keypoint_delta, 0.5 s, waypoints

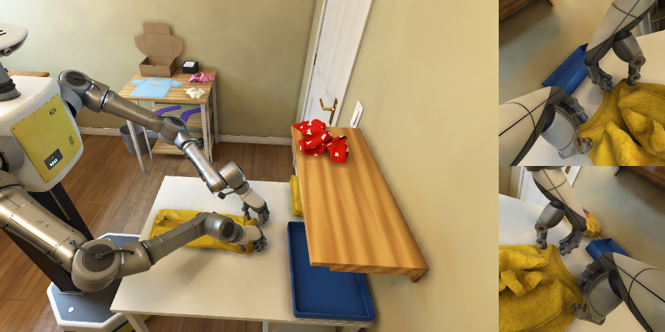R 34 896 564, 4 100 1, 92 -4 40, 31, tips 15 27 134, 25 74 136, 6 75 135, -11 75 132. L 51 895 688, 4 100 -1, -88 4 47, 32, tips 15 -26 134, 25 -75 135, 7 -75 135, -11 -75 132. Base. Camera 1697, 2 65 76, 100 -4 0

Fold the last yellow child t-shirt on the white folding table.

R500505500497500498505500502t500500500i500500500m500500500r500500500 L499503500505500496498500502t500500500i500498499m500499500 B500500500
